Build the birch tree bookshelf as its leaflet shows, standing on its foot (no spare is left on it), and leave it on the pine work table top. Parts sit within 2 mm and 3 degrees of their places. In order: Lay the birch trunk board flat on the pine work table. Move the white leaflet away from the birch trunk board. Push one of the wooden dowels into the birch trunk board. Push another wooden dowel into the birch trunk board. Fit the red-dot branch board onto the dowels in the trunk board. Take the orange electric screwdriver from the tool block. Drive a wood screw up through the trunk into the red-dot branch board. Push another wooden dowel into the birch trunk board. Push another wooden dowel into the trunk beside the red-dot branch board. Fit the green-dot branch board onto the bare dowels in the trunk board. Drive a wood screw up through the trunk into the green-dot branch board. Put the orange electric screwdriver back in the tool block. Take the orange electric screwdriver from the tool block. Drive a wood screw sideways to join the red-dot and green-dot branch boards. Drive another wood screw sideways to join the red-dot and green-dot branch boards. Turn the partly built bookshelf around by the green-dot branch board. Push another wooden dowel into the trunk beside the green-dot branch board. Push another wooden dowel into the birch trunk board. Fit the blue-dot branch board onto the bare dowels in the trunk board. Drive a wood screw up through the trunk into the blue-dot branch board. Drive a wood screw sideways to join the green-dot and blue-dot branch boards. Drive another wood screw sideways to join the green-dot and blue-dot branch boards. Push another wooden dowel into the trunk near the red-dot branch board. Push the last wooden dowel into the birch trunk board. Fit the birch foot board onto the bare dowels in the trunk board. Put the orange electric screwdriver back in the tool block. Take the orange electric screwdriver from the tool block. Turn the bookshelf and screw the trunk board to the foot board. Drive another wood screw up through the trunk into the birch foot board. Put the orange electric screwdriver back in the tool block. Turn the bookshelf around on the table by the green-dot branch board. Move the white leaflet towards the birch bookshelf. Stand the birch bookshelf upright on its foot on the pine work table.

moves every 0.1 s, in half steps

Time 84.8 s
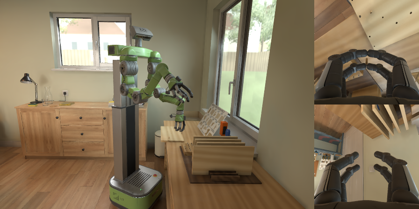C512 R544548508557564449567500574036t518474647i518526647m482526647r482474646e470559584 L550635609504600497550500587000t518508630i518495630m482492631r482509631e508564676

L480502604
L476502604
L472502602
L470504598500502500500
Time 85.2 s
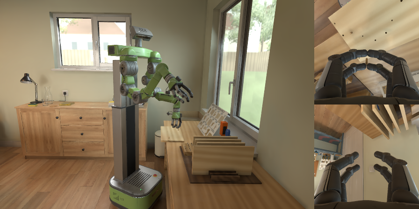C512 R544548508557564449567500574036t518474647i518526647m482526647r482474646e470559583 L545635632504600497550501587000t518508630i518495630m482492631r482509631e497565693

L472518584
L476536566
L484554542
L492564522502500500500
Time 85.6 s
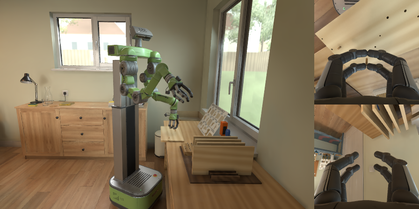C512 R544548508557564448567500574036t518474647i518526647m482526647r482474646e470559583 L541644644503600497551501586000t518508630i518495630m482492631r482509631e489566703

L498554510
L498536504
L498518502
hold
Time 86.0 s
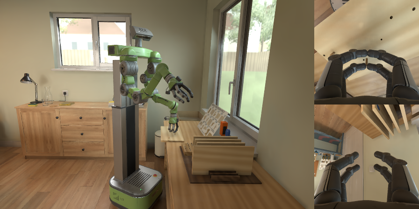C512 R544548508557564448567500574036t518474647i518526647m482526647r482474646e470559583 L541651645503600498551500586000t518508630i518495630m482492631r482509631e490568703

hold
hold
hold
L500498496
L502498492
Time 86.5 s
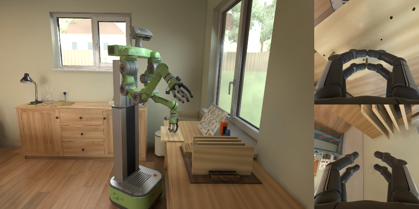C512 R544548508557564448567500574036t518474647i518526647m482526647r482474646e470559583 L541650644504600498551500586000t518508630i518495630m482492631r482509631e490568702

L502498490
L502500490
L502502492500500502500
L502502494
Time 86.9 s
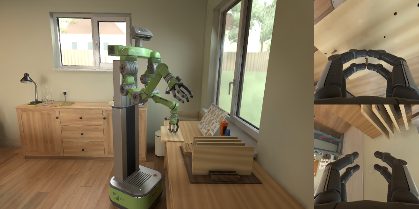C512 R544548508557564448567500574036t518474647i518526647m482526647r482474646e470559583 L541651642503600498551500586000t518508630i518495630m482492631r482509631e491569701

L500504498
L498506500
L498506500
L500506502
